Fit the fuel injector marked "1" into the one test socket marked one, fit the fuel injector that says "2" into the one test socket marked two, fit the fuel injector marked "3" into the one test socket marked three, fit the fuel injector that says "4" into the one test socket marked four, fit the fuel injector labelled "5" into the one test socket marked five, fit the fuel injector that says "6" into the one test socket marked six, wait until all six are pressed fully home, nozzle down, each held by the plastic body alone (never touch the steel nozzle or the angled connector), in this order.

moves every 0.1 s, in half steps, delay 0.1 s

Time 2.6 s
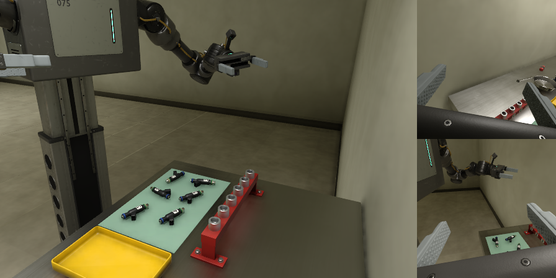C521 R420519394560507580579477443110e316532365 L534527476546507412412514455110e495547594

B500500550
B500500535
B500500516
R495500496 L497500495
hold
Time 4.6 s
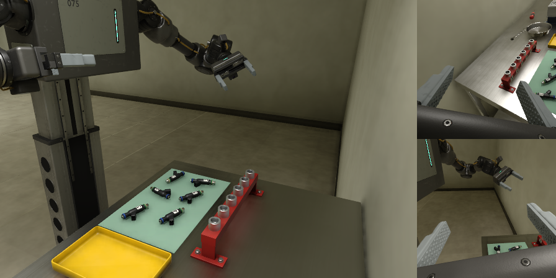C521 R434519399549507587586477454110e337532356 L526539479528533410413547490090e499537601

L477534465529528485500
L478532467529526485496
L478532467529526485500
L478534467529526485497
L478534467529526485500
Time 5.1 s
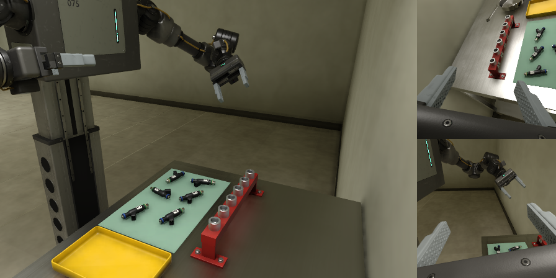C521 R434519399549507587586477454110e337532356 L521547470514552416421557522080e511535587

L478536467528526484497
L478536467529528483500
L476536468530526484496e543466420
L476534468529526485500e543448425
L479534468528526484497e542442426
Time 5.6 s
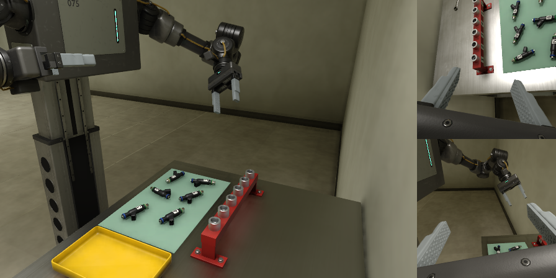C521 R434519399549507587586477454110e337532356 L515556462504570429438558553073e521532568

L480536470528526484500e536444425
L478536471528526484497e529442415
L477536470529526485500e524442411
L477536470529526485496e518442406
L480536470529526485500e512440403
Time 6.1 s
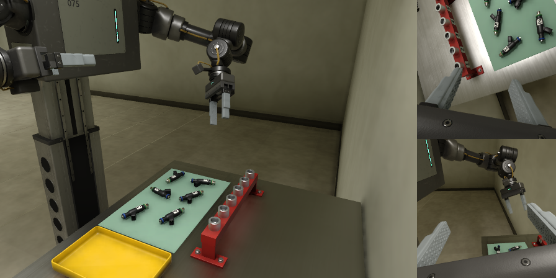C521 R434519399549507587586477454110e337532356 L510565454500585447460549578063e530518548

L478538471528526484497e506442405
L478538471528526484500e497438396
L479538473528526484500e489440394
L481538472528526484500e479442391
L479540473528526484500e470444388
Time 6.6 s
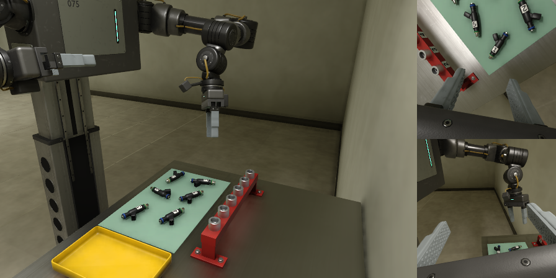C521 R434519399549507587586477454110e337532356 L505575447503595469485532594060e531503524

Re500500500 L480542475528526484500e461450389
L483540478529526485500e452454390
L487536480526524485500e447462400
L489536488524522486500
L494526492519518489500
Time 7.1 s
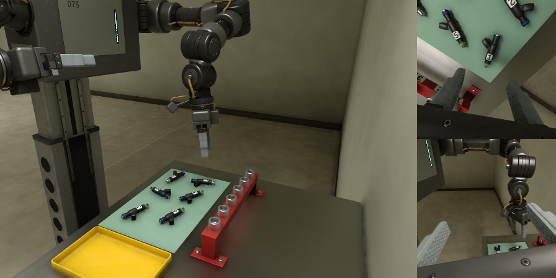C521 R434519399549507587586477454110e337532356 L501585441511599490509509599060e521492497

L498520497513512494500e473498460
L500508500505506497500
hold
L498500501
hold
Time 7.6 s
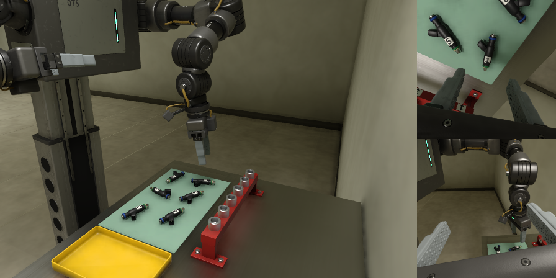C521 R434519399549507587586477454110e337532356 L500588440515599497516500599060e515491488

hold
L503536501500500500471
L504570499500498500500
L506586501
L504576499500498500500
L503558501
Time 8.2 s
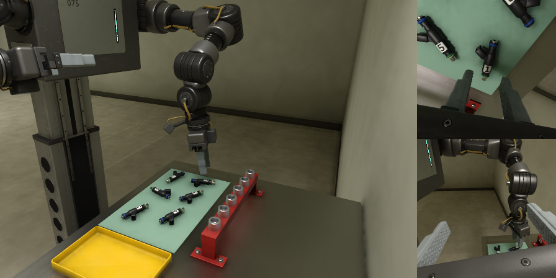C521 R434519399549507587586477454110e337532356 L501599440515599497515500599032e514499487

L500538500
L500518500
hold
hold
hold
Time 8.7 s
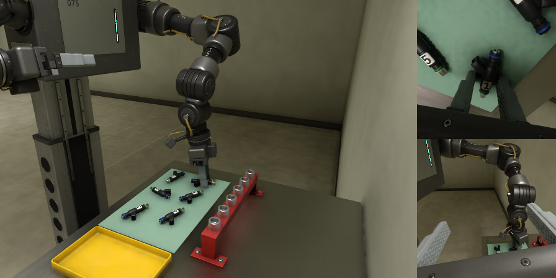C521 R434519399549507587586477454110e337532356 L501608440515599498515500599031e513505487

L500500500500500500469
hold
hold
hold
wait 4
L501494502497496502500
